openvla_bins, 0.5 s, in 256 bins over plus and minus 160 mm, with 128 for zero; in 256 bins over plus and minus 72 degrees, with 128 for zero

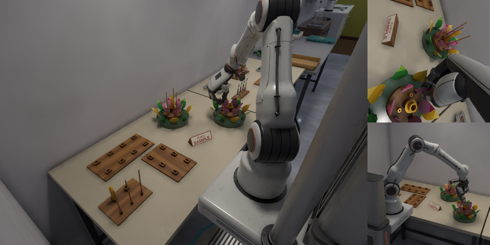R 215 -125 1179, 30 61 73, -96 21 21, 0, tips 22 56 177, 33 76 178, 9 74 178, -15 61 79, -31 59 72. Base. Camera 698, -1 -82 -57

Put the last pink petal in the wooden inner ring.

130 131 131 127 127 127 0 128 128 128 128 128 128 128 128 128 128 128 128 128 128 128 128 128 128
